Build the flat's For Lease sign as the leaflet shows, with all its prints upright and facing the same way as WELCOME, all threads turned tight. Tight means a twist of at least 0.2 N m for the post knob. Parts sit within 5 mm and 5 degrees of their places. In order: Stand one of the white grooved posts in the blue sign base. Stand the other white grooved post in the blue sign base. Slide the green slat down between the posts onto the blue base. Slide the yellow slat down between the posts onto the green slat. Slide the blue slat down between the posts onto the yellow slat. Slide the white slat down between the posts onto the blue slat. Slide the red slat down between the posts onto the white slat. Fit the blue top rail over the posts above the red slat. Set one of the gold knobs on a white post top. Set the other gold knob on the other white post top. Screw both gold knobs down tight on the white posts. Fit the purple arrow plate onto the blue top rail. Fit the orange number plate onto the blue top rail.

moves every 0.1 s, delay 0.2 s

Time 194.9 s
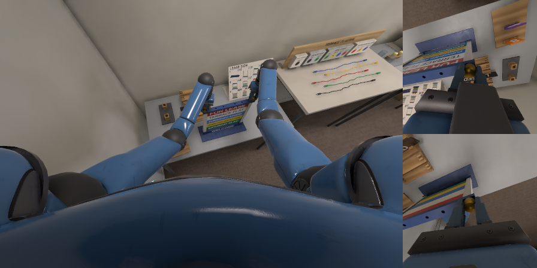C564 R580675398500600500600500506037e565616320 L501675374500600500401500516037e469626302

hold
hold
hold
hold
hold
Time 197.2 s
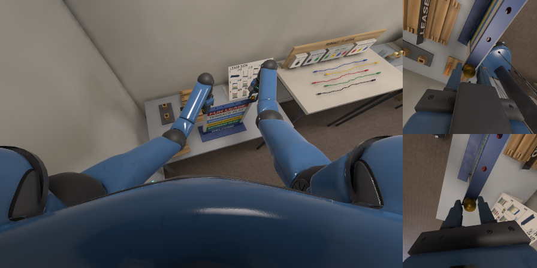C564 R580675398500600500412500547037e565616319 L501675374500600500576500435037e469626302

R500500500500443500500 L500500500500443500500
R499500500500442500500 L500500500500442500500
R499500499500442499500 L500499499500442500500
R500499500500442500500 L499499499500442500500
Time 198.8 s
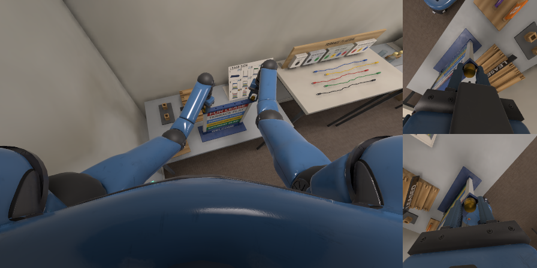C564 R580675398500600501590500457030e564617319 L501675374501600500422501562026e469627302

hold
hold
hold
hold
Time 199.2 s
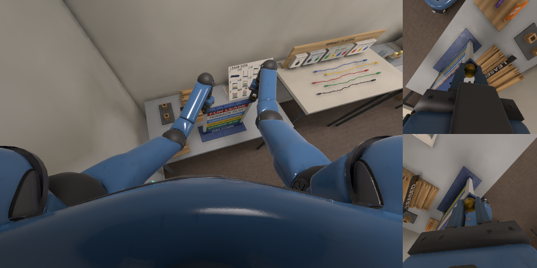C564 R580675398500600500590500456026e564617319 L501675374501600500422501563026e469627302

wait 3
R500500500500524500500 L500499500500524500500
R500500500500549500500 L501499500500549500500
R499500499500557500500 L501499499501557500500
R499500499500558500500 L500499499501558500500
R499500500500558500500 L500499500500558500500
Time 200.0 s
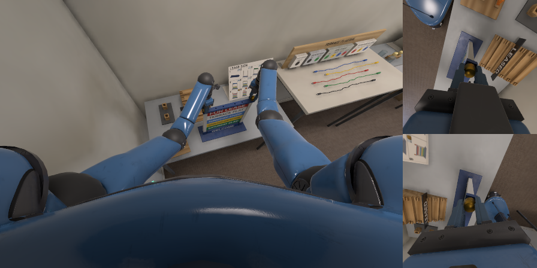C564 R580675398500600500551500414026e564617319 L501675374500600500470500595026e469626302

R499500500500558501500 L500499500500558500500
R499500500500558501500 L500499499500558500500
R500500500500558500500 L500499499501558500500
R500500500500558500500 L500499499500558500500
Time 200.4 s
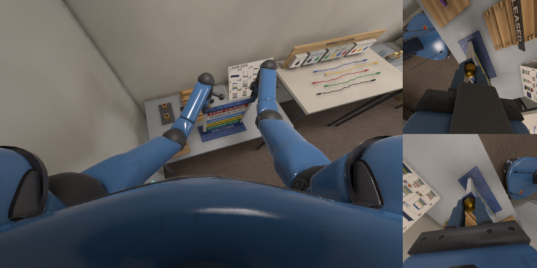C564 R580675398500600500455500411026e564617319 L501675374500600500564500577026e469626302

R500500500500558500500 L500499500500558500500
R500500500500558500500 L500499500500558499500
R500500500500558500500 L500499500500558499500
R500500500500558500500 L500499499500558500500
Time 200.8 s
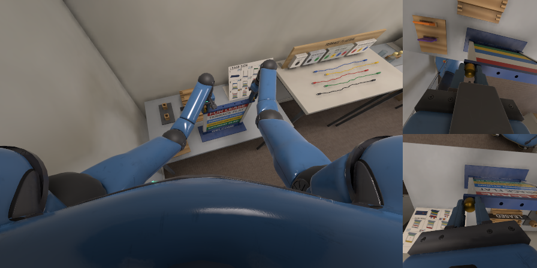C564 R580675398500600500405500468026e564616320 L501675374500600500599500510026e469627302

R500500500500558500500 L500499499500558500500
R500500500500558500500 L500499499500559500500
R500500500501558500500 L500499500500558500500
R500500500501558500500 L500499500500558499500
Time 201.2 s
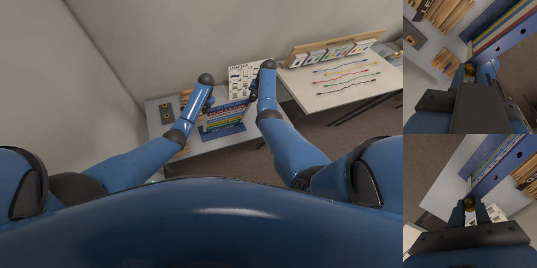C564 R580675398500600500415501553026e564616320 L501675374500600500570500429026e469627301

R500500500500558500500 L500499500500558499500
R500500500500558501500 L500499500500558500500
R500500499501558501500 L500499500500558500500
R501500499501558500500 L500499500500558500500
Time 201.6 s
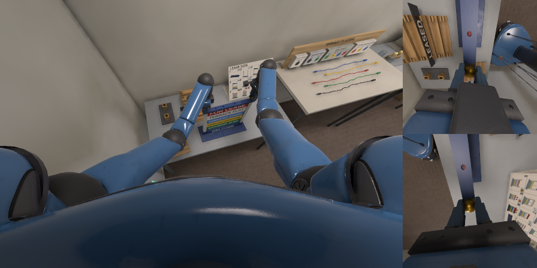C564 R580675398500600500499500600026e565616320 L501675374500600500478500402026e469627302

R501500499500558500500 L500499500500558500500
R500500500500558500500 L500499500500558500500
R500500500500558500500 L500499500500558499500
R500500499500558500500 L500499500500558499500
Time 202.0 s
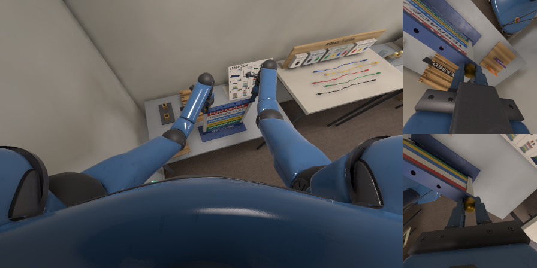C564 R580675398500600500569500572026e565616320 L501675374500600500416500446026e469626302

R500500499501554500511 L500499500501554499511
R500500499500534500500 L500499499501533500500
R500500499500512500500 L500499499500511500500
R500500500
